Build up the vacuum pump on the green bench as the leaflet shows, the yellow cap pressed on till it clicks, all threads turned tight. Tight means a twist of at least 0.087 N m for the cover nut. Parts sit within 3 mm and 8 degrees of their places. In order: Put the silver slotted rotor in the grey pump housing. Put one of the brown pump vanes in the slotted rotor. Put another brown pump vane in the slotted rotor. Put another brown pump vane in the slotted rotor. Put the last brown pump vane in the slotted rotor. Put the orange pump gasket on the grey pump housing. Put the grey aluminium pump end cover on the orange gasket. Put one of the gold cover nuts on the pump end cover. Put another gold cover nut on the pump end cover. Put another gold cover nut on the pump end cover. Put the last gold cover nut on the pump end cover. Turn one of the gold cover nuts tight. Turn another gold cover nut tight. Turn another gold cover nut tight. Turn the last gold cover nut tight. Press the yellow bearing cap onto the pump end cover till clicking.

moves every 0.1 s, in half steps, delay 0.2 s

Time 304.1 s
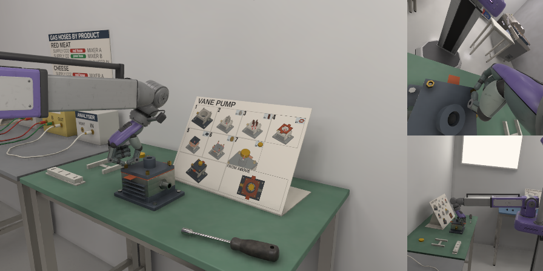C514 R442580473503600504411505454000t517537604i519555603m507534582r492530574l482532566e449526467

R503502495499632504500
R503502495500634502500
R501502496502634502500t501503498i501496498
R501502494502636502500
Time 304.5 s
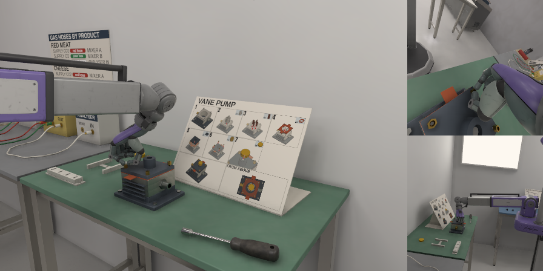C514 R443580473501600499403501526000t517537603i519556603m507534581r492530574l482532566e455526453

R499502494502636500500
R499502492502634500500
R497502492502634498500
R495502495502626498500t502504497i501495498m500500499r500500498l501500499
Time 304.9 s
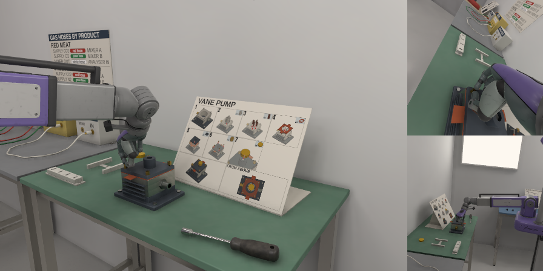C514 R444580473500600499458501591000t517538603i520556602m507534581r492530574l482532566e445526433

R495502495502618498500
R493504495502612498500
R493504497500610498500t501505496i500493497m500500499
R493504497500612498500t501507496i501492496r500500498
